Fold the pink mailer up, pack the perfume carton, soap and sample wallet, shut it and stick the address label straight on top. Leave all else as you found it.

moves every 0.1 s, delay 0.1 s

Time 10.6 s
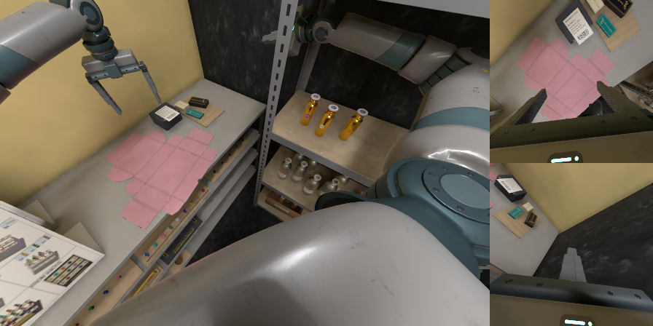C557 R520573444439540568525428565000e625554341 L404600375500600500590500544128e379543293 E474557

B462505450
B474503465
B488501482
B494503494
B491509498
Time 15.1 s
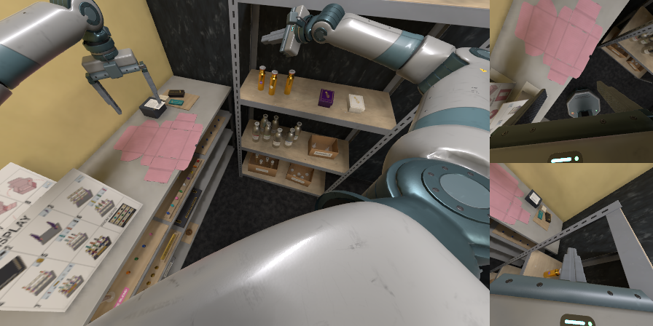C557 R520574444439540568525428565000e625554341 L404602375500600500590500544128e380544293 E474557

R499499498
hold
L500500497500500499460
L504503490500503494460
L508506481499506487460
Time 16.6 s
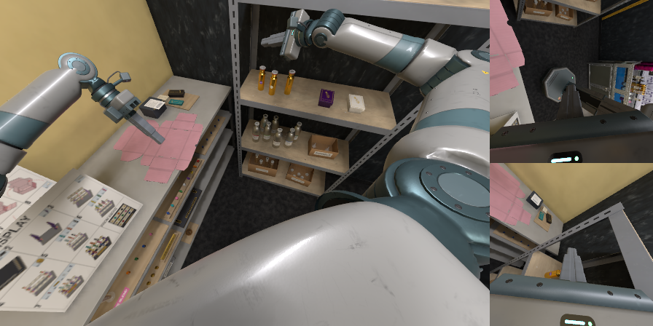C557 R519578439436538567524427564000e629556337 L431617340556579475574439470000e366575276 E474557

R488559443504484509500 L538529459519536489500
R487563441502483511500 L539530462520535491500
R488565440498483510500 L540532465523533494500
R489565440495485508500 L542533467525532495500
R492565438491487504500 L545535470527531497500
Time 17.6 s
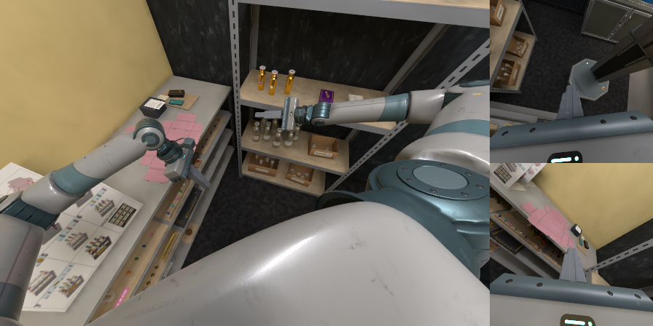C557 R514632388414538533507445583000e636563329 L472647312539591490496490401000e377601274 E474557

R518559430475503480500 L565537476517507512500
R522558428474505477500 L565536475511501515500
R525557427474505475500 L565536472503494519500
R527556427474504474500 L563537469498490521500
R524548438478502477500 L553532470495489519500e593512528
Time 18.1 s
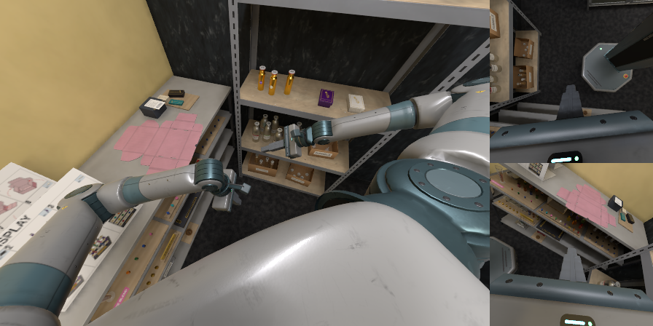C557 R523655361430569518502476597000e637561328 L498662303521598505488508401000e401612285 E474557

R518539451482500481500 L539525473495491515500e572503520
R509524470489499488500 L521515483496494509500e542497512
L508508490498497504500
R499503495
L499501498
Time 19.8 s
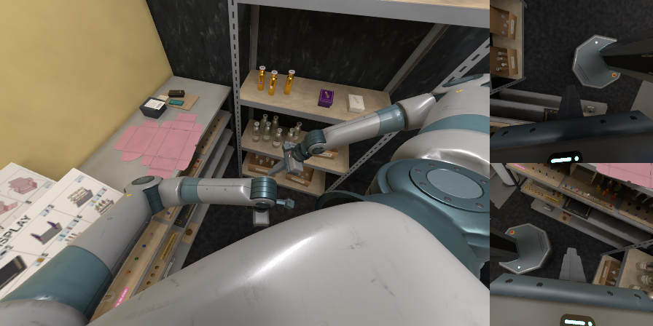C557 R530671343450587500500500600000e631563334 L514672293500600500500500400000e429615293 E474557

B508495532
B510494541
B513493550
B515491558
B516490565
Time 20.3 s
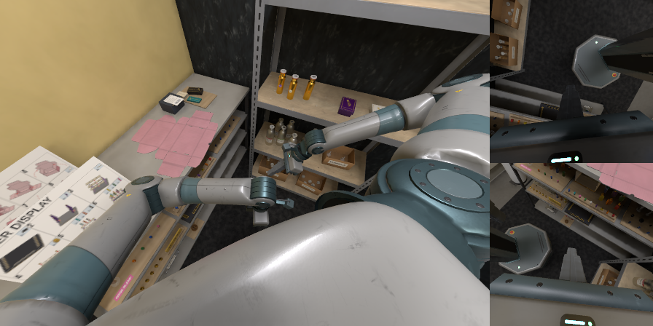C557 R530671343450587500500500600000e629564337 L514672293500600500500500400000e428615293 E474557

B517490571
B519489576
B520489579
B521489581
B521489582
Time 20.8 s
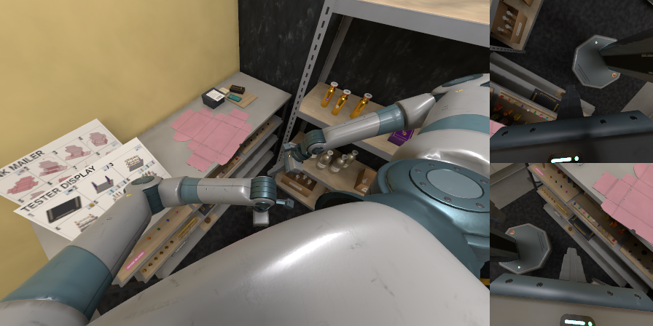C557 R530671343450587500500500600000e628564338 L514672293500600500500500400000e427615292 E474557

B521488583
B520488581
B520489578
B519489575
B517490570
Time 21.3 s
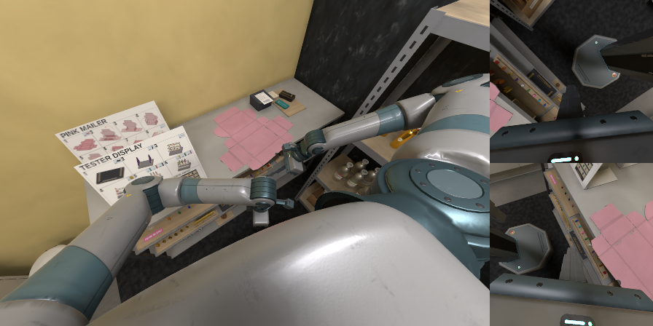C557 R530671342450587500500500600000e632563333 L514672293500600500500500400000e430615293 E474557

B516491564
B514492557
B512492549
B510494540
B508495531
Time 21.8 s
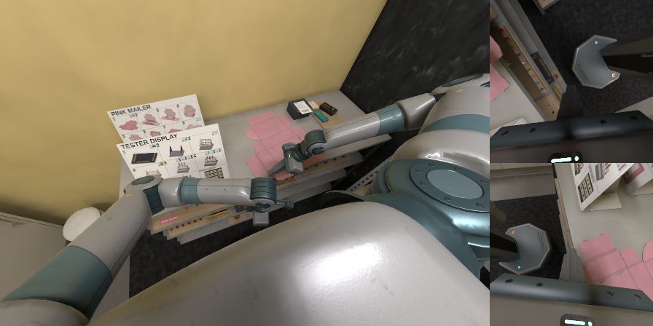C557 R530671342450587500500500600000e631563335 L514672292500600500500500400000e429615292 E474557

B505497522
R499500498 B502498512
B500498504
B499493503
B497487507
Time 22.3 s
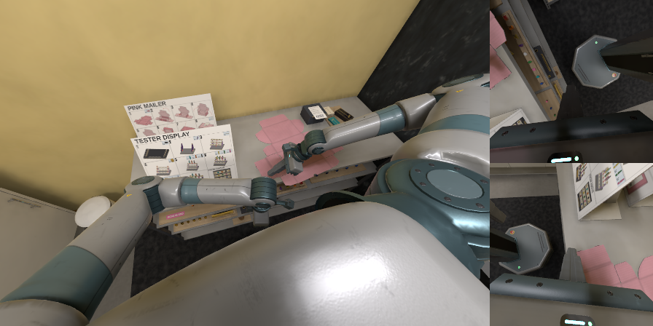C557 R531671342450587500500500600000e633563333 L514672293500600500500500400000e431615293 E474557

B496479512
B494472515
B493465518
B492459521
B491454525
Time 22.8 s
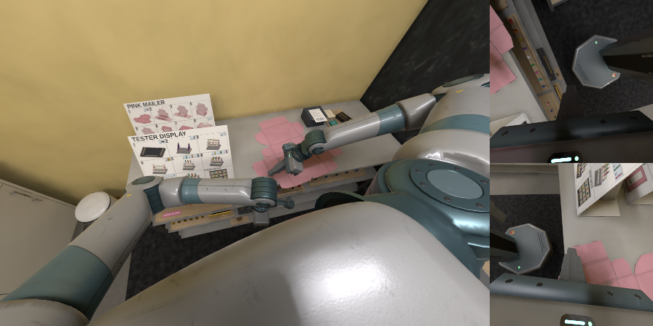C557 R531671343450587500500500600000e634563335 L515672293500600500500500400000e432615293 E474557

B490450528
B490446530
B489442531
B489440532
B488438533
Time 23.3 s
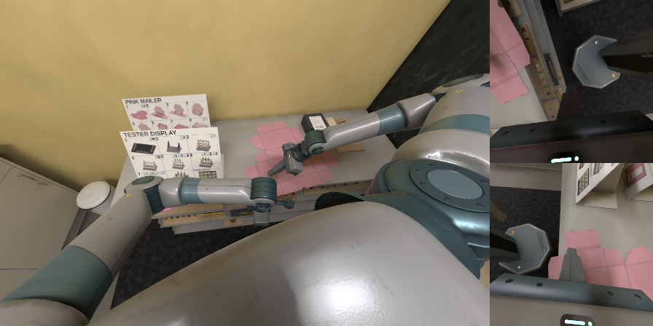C557 R531671343450587500500500600000e635563335 L514672293500600500500500400000e433615293 E474557

B489437534
B488438534
B489439533
B489441532
B490444530
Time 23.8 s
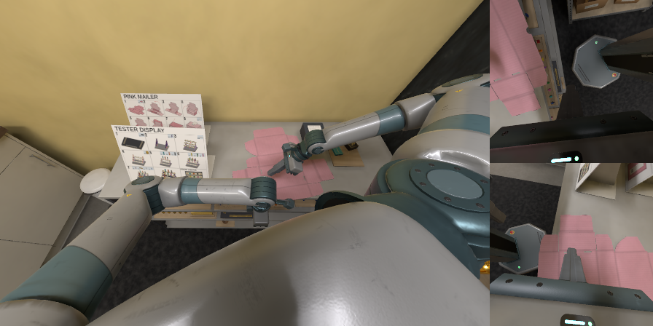C557 R530671343450587500500500600000e633564336 L514672293500600500500500400000e432615293 E474557

B490448528
B490452526
B491457524
B493462521
B494468517
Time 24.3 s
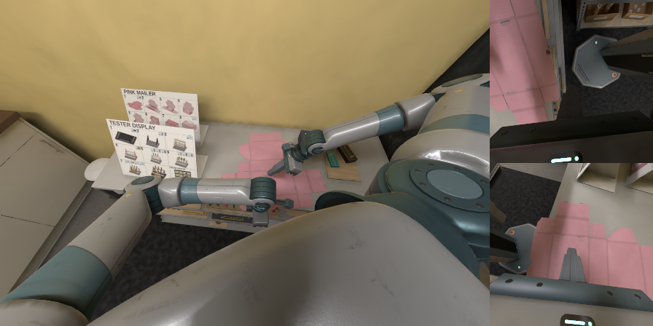C557 R530671343450587500500500600000e632564335 L513672293500600500500500400000e430615293 E474557

B495475513
B496483510
B498490506
hold
hold
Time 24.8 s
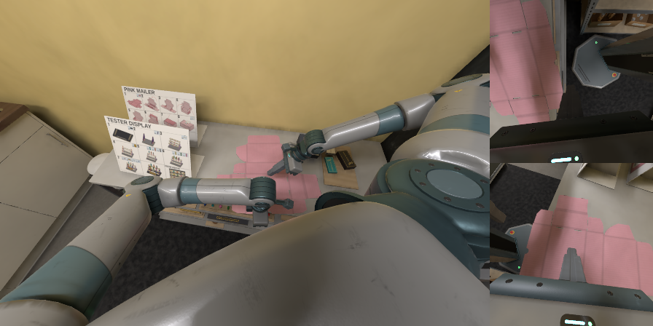C557 R529671342450587500500500600000e631564333 L513672293500600500500500400000e429615293 E474557

hold
hold
hold
hold
hold
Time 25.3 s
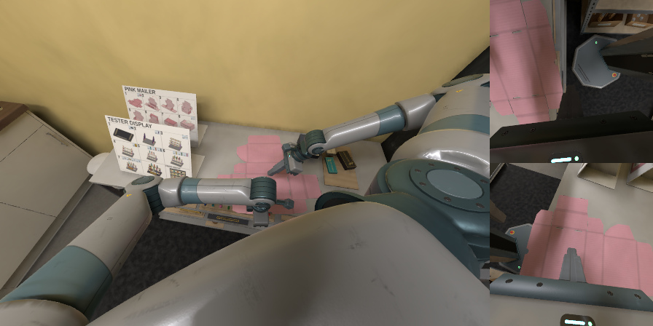C557 R530671342450587500500500600000e632563333 L514672293500600500500500400000e430615293 E474557

hold
hold
R498519504 L499512504
R498538508 L498524508
R498554507 L498534510
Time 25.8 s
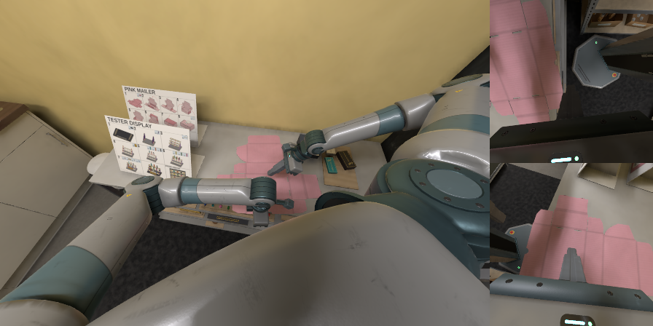C557 R530674344450587500500500600000e630566335 L514674294500600500500500400000e429616293 E474557

R498554504 L498536509
R499544500 L499536506
R500530499 L500535502
R501519498500500499500 L500524500
R502514498500500498500 L500512499
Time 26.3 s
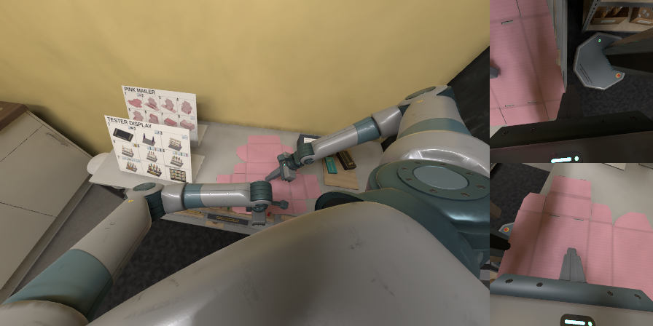C557 R530693345450587500500500600000e623576339 L514690297500600500500500400000e429621288 E474557

R502511498500500497500
R502513498
R503514498
hold
hold
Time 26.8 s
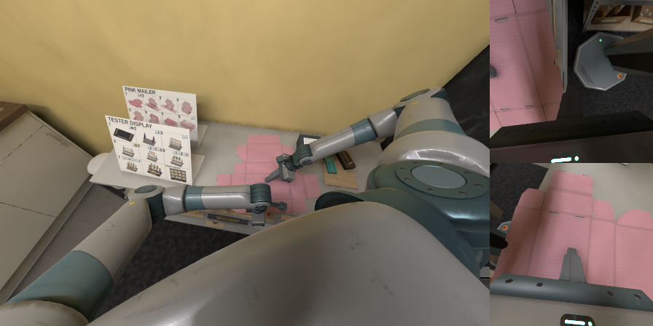C557 R530694346451587500500500600000e623576340 L514692298500600500500500400000e429621289 E474557

hold
hold
L500500501
hold
hold
hold
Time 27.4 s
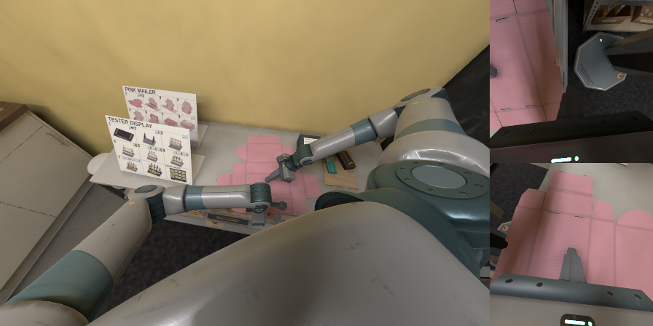C557 R530694346451587500500500600000e623576340 L514691298500600500500500400000e429621289 E474557

L499506503
L499512506
L499515505
L499513504
L499509504
L499505505
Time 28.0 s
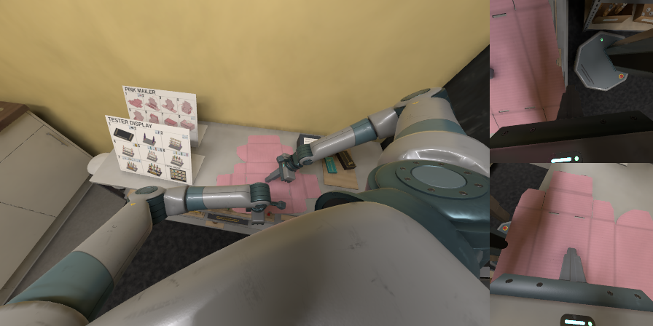C557 R530694346451587500500500600000e623576340 L513696300500600500500500400000e430622288 E474557

L500502506
L500500506
L500499505500500500500
L500497505
L500495505
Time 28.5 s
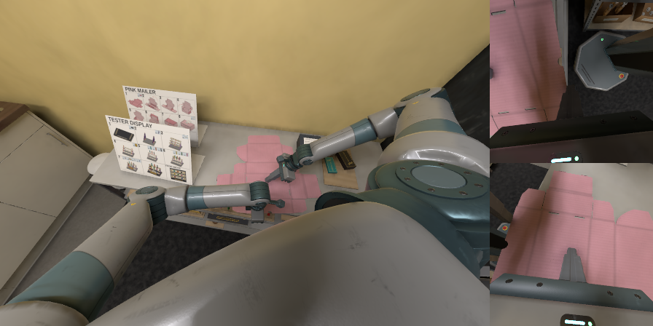C557 R530694346451587500500500600000e623576340 L513696301500600499500499400000e430622289 E474557

R503514498499500497500 L500493505
L500491506
L500489506
L500487507
L500486507
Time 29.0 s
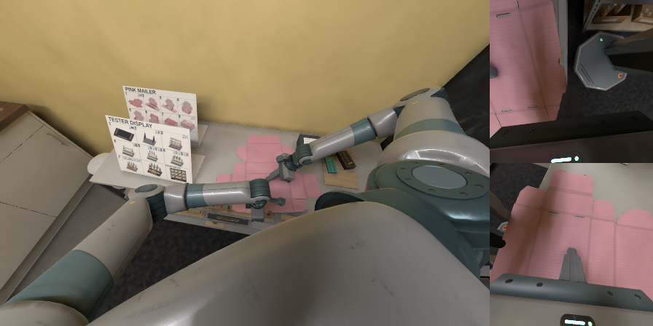C557 R530694346451587500500500600000e622576341 L513693302500600499500499400000e430620290 E474557

L500484509
L500483511
L500484512
L500486513
L500489514
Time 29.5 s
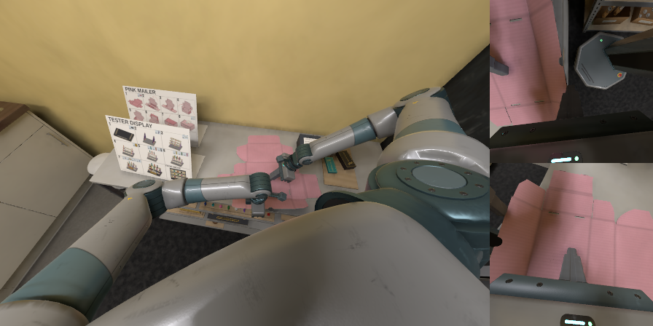C557 R530694346451587500500500600000e622576341 L513687304500600499500499400000e430617293 E474557

L500491517
L500494520501500497500
L501496523501500493500
L501500528502500487500
L500503532502500483500
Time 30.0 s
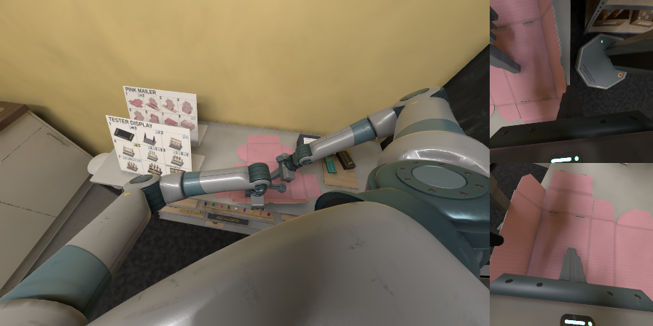C557 R530694347452587500500500600000e622576341 L513681310503600498500498400000e429614295 E474557

L500504531501500480500
L501504529501500479500
L503506528501499478500
L505508529501499480500
L505514528501499486500
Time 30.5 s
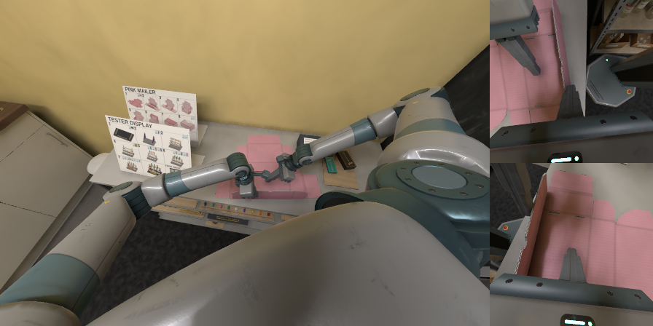C557 R530694346452587500500500600000e623576340 L515682323534594499500499400000e415618287 E474557

L504518526
L503521522
L503521519
L503520517
R502514497
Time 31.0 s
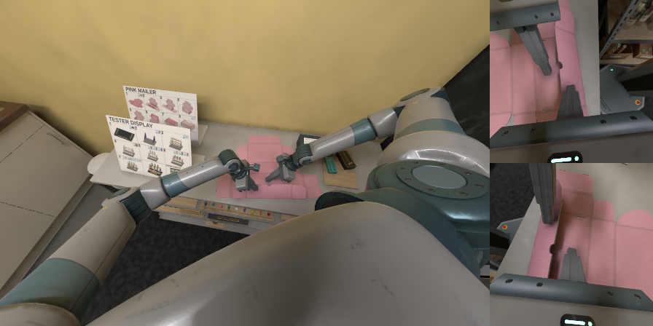C557 R531695348452588501500499600000e623577342 L516688332542591498499498400000e417620288 E474557

L502505504
L501491492503499501500
L499483478503500506500e491492504
L497478467502500511500
L497473469501500511500
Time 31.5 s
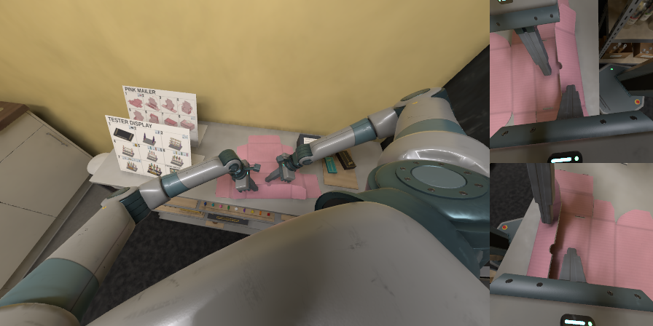C557 R530694346452587500500500600000e623576340 L515684327538592499500500400000e415617288 E474557

L497469478
L498475490
hold
hold
hold
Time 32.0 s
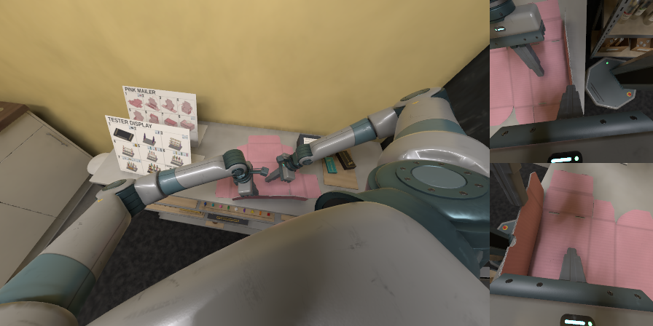C557 R530694346452587500500500600000e623576340 L514675320531595500500500400000e414614290 E474557

L500501499
hold
hold
hold
L500502499
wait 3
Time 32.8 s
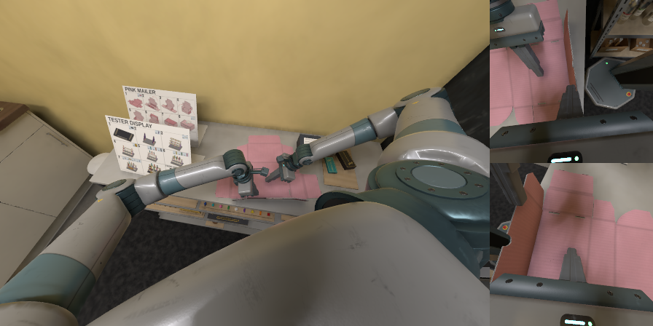C557 R530694346452587500500500600000e623576340 L514675320531595500500500400000e414614290 E474557

L498501495500501512540
L497503491500501523500
L498513493500501522500
L499526498500500513494
L498530503
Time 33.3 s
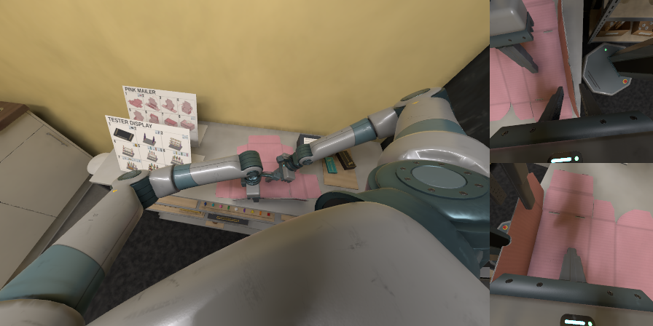C557 R530694346451587500500500600000e622576340 L514677318510599500499500400040e424611296 E474557

R501512497 L497525504500500500495
R500506499500501500500 L499515505
R498499500500501502500 L500508506500500500470
R497492500 L501503507501500500500
R496487501500499501500 L501501506501499500500
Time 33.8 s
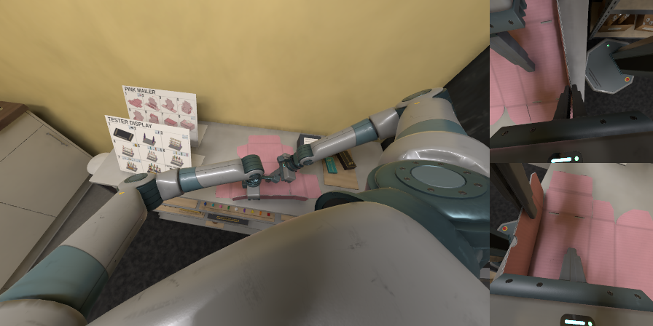C557 R530693346450587500500500600000e624576338 L513685320509600500499500400003e427613294 E474557

R493488503500495500500 L500502505500495500500
R490494507500489499500 L499502505500489500500
R486499512500486500500e474485526 L499502505500485500500
R486500513500485500500e473489524 L500502506501485500500
R490500509500490500500 L500502504500489500500
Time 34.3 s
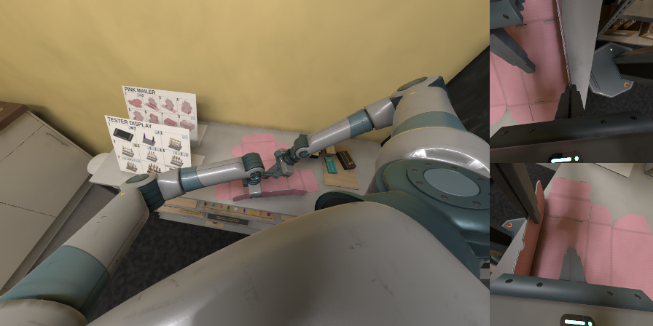C557 R526690350450587493486500599000e617570346 L513685323508600501514500401003e428614294 E474557

R495500503
hold
hold
hold
L500502498500500499500
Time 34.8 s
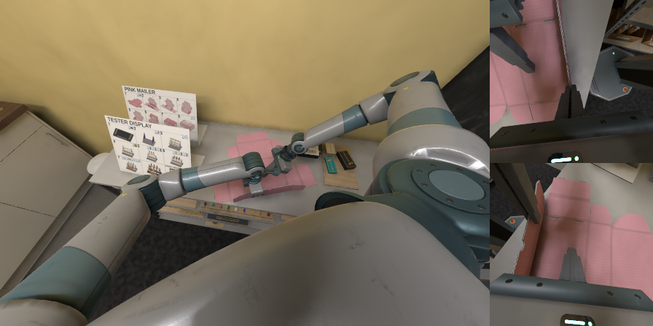C557 R525690351451587490481500598000e614570347 L513685323508600501519500402003e428614293 E474557

hold
hold
R499501498
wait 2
R500508498e499506499 L500502498500500499532
R501514499e500512497 L500500498
R502516498501500499500e498513498 L501489494
R502514497501500498500e497509500 L501476490
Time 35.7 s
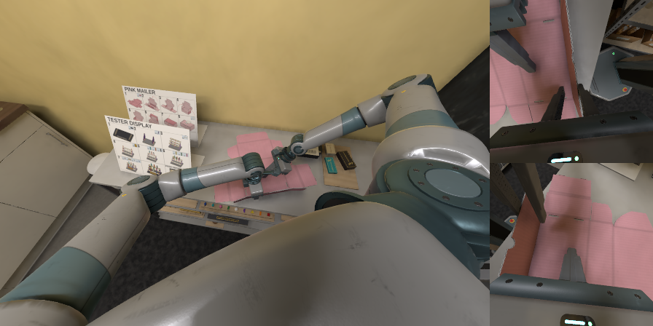C557 R525694351451587490481500598000e614573347 L514684323508600501519500402035e428614293 E474557

R502511497e496506501 L501467490
R503513496500500497500e495506502 L497466492
R503514496e495506502 L481476485
Re495506502 L462490473500500500493
L449503464500500501500
